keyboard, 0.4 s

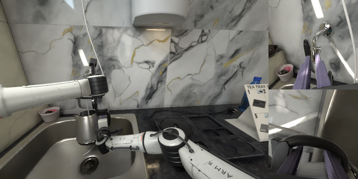R -211 401 595, -30 12 95, 5 99 -11, 52. L -260 141 518, -55 21 81, 82 0 57, 12. Base. Head -18 18. Camera 417, 0 31 95, 100 0 0

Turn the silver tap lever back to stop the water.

R> z18 L> a1 r17 w4 x12
